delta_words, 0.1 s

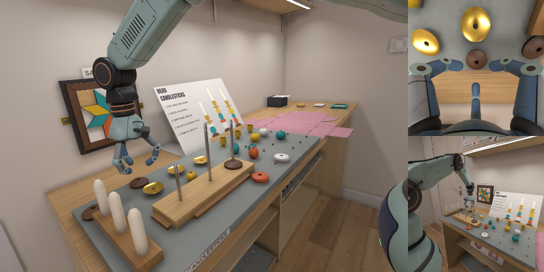R -211 237 504, 1 100 0, -96 0 -28, 51, tips 0 -34 134, 29 17 134, -29 16 135. Base. Camera 1109, -3 31 95, 100 9 0

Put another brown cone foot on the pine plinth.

R left 1 down 9 tipaway 0 open 1t500500500i499500500m500500500 B500500500
